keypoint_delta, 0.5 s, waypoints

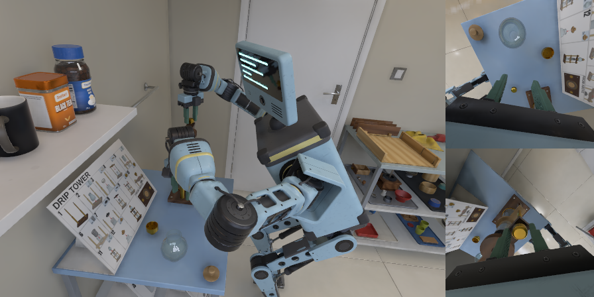R -113 427 1029, 0 100 1, 65 -1 76, 39. L -100 543 660, 0 100 0, -83 0 56, 51. Base. Camera 754, 4 48 88, 100 -7 0

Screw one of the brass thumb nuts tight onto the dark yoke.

R501499499531501508466501494 L500500500 B500500500
